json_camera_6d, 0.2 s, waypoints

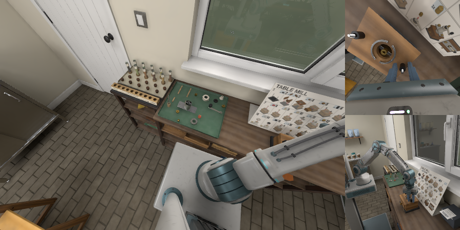R 770 198 644, 0 52 86, 93 -31 19, 28. Base. Camera 755, 0 -50 -87
{"arm": {"position": [0.770, 0.198, 0.644], "rotation": [-0.364, -0.798, 0.481, 0.932, -0.312, 0.187], "gripper": 0.028}, "base": [0.000, 0.000, 0.000]}

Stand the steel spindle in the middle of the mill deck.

{"arm": {"position": [0.770, 0.192, 0.633], "rotation": [-0.364, -0.797, 0.481, 0.931, -0.312, 0.187], "gripper": 0.028}, "base": [0.000, 0.000, -0.001]}
